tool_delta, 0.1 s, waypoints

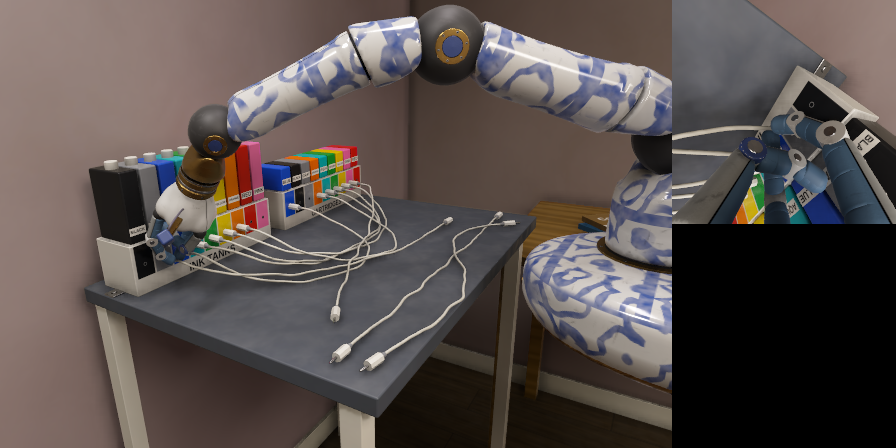R -285 292 762, -47 83 31, -69 -56 46, 19, tips 0 28 101, 7 -9 140, -10 -10 141. Base. Camera 352, -1 31 95, 100 4 0

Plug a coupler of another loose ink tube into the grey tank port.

R500510508498500500487t500500499i497514504m508512502 B500500500
